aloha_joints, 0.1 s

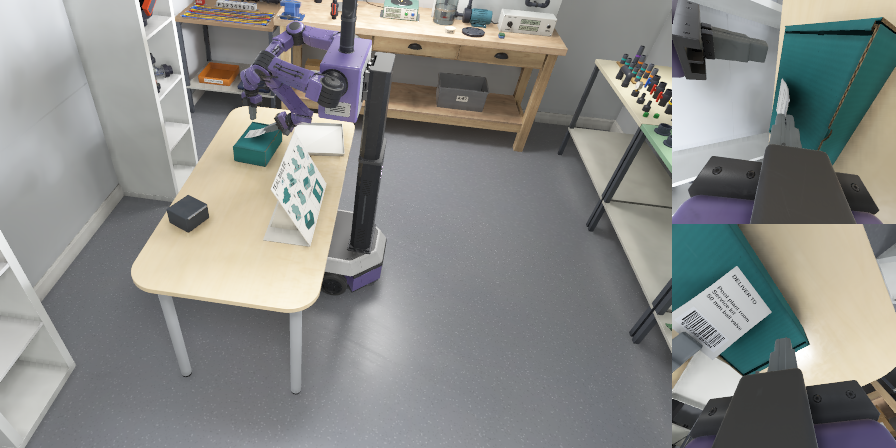R joints 93 20 66 88 -63 -80 25, 501 -49 140, 0 0 -100, 90 -44 0, 0. L joints 104 -11 35 124 -5 108 -147, 401 33 134, 87 -1 -50, -50 2 -87, 0. Torso joints 797. Base. Camera -244 1954 1315, 11 -74 -66, -98 -19 6
[1.814, -0.194, 0.619, 2.160, -0.080, 1.893, -2.574, 0.00, 1.626, 0.354, 1.155, 1.540, -1.105, -1.391, 0.441, 0.00, 0.797, 0.000, 0.000, 0.000]

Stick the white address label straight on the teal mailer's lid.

[1.747, -0.230, 0.576, 2.110, -0.109, 1.908, -2.552, 0.00, 1.586, 0.193, 1.143, 1.426, -1.103, -1.362, 0.526, 0.00, 0.797, 0.000, 0.000, 0.000]
